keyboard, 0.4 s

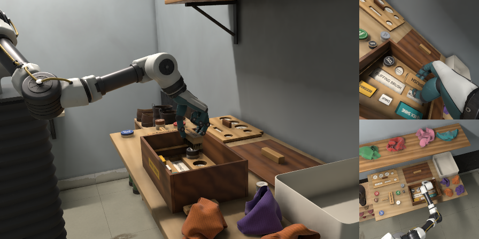R 14 328 997, -11 99 -6, 93 13 34, 28, tips 15 25 124, 24 68 125, 7 68 126, -10 43 56, -22 42 51. Base. Camera 476, -2 27 96, 100 6 0

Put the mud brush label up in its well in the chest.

> d9 f51 s60 e1 x14
